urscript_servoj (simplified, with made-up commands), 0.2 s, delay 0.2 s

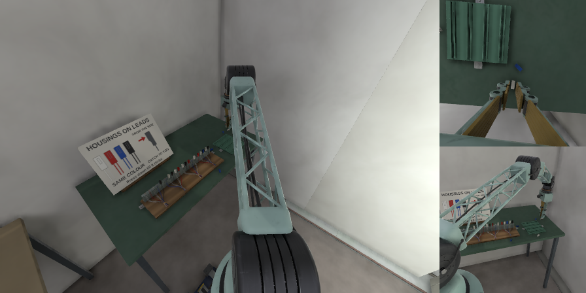R joints 49 73 44 0 64 -136, 739 -804 49, 0 1 -100, 100 -6 0, 19. Torso joints 181. Camera 35 145 820, 49 -58 -65, -76 -64 0
servoj([0.8502, 1.2719, 0.7629, 0.0071, 1.1152, -2.3650])
rq_move(228)
set_torso([0.181])

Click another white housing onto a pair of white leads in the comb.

servoj([0.8492, 1.2784, 0.7666, 0.0047, 1.0991, -2.3619])
